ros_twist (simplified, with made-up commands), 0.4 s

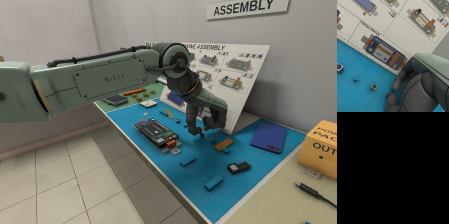R 616 124 17, 0 0 -100, 98 18 0, 2, tips 22 42 129, 24 72 131, 8 53 89, -13 48 80. Camera 374 -263 301, 29 86 -43, 94 -34 -4

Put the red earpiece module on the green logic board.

twist: {linear: {x: 0.000, y: 0.000, z: -0.022}, angular: {x: 0.00, y: 0.00, z: 0.00}}
gripper: {position: 0.002}
thumb: {thumb_x: 0.000, thumb_y: 0.000, thumb_z: 0.000}
index: {index_x: 0.000, index_y: 0.000, index_z: 0.000}
middle: {middle_x: 0.000, middle_y: 0.000, middle_z: 0.000}
ring: {ring_x: 0.000, ring_y: 0.000, ring_z: 0.000}
